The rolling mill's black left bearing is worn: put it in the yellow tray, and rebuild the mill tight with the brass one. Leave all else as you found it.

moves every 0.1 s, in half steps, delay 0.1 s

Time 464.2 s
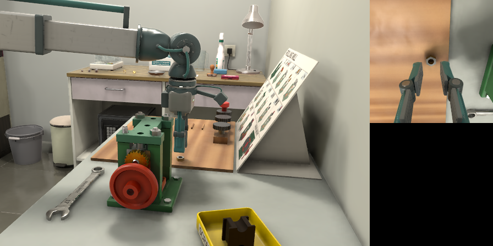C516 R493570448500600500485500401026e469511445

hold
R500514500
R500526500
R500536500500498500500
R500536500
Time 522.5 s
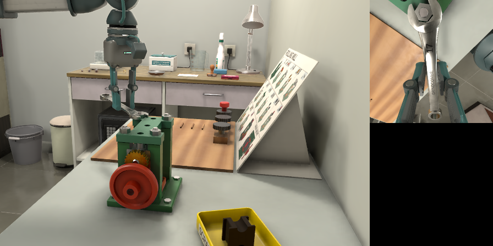C516 R461542437499600499413498451018e437487435

R531498514502536498500
R525498512501524496500
hold
hold
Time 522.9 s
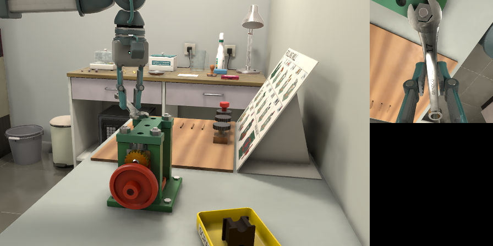C516 R464542439498600499406498467018e441487437

R513498506501506496500
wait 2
R509498502501500496500
R504498501501496496500
R500498500501492496500
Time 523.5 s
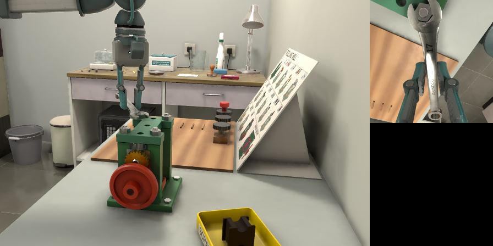C516 R464542439499600499406498467018e441487437

R498496498502490498500
R498490498
R498480498
R502460502
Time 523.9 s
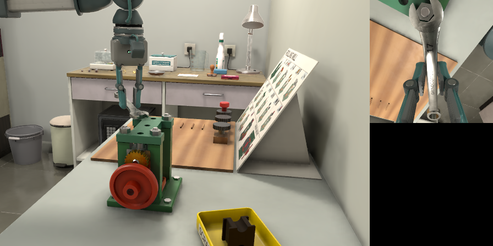C516 R464541439500600500407500463018e439487436

R511446504500502500500
R540452515500514500500
R568476526500524500500
R575512528500526500500
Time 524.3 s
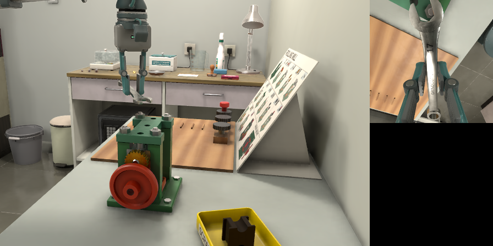C516 R468534440500600500406500467018e441480437

R561540523500520500500
R533550514500512500500
R513544506
R502528502
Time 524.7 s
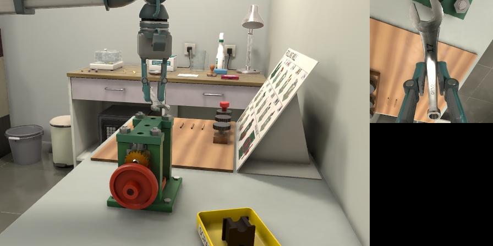C516 R477540444500600500402499478018e453484441

hold
hold
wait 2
R501498496
R502498491
